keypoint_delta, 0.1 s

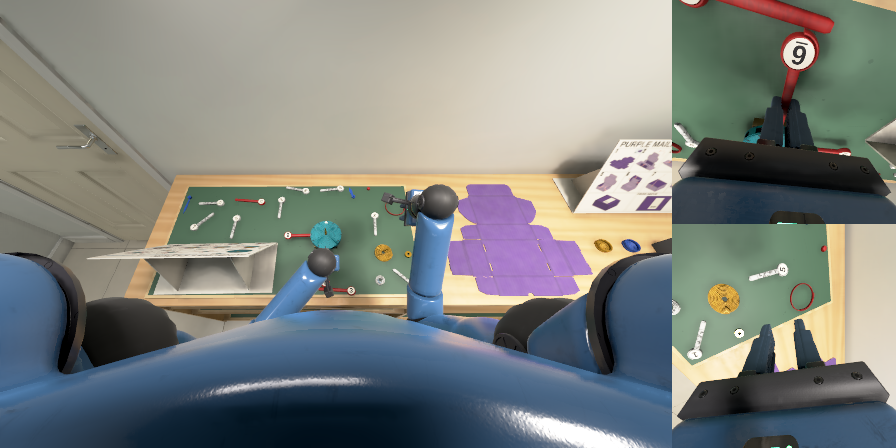R 216 599 362, 0 90 43, 8 -43 90, 28. L -38 780 256, -1 95 30, -100 -1 0, 10. Base. Head 0 62. Camera 830, 0 88 47, 100 0 0

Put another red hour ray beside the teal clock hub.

R500500500 L499500509510501500490500500 B500500500
